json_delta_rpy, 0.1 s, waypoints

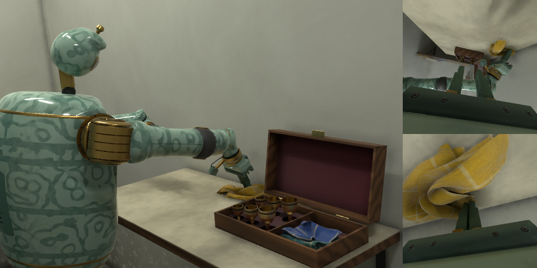R 703 -28 16, 42 -3 -90, 8 100 0, 2. L 507 172 156, 0 -88 -47, 100 0 1, 25. Base. Camera -420 -1295 586, 58 79 -21, 79 -61 -8

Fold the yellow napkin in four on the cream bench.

{"right": {"position": {"x": -1.4, "y": -0.8, "z": 4.2}, "rotation": {"roll": -0.8, "pitch": 0.6, "yaw": -0.1}, "grip": 0.00}, "left": {"position": {"x": 0.9, "y": 0.2, "z": 0.9}, "rotation": {"roll": 0.4, "pitch": 0.2, "yaw": 0.0}}, "base": {"forward": 0.2, "left": 0.7, "turn_left": 0.0}}
